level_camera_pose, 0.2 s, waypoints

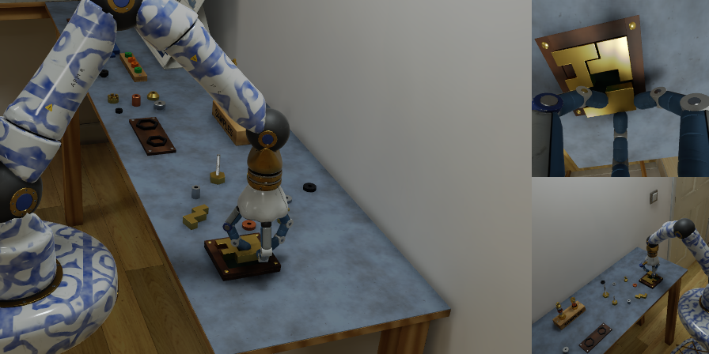R 56 848 1215, 2 100 -1, 94 -2 -33, 26, tips 0 -25 133, 22 14 132, -10 6 132. Base. Camera 881, 4 49 87, 100 -8 0
R514712554502600499594498467026t500500500i500500500m500500500 B500500500

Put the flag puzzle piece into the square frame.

R514713554502600499594498467011t500511493i487492492m511493491
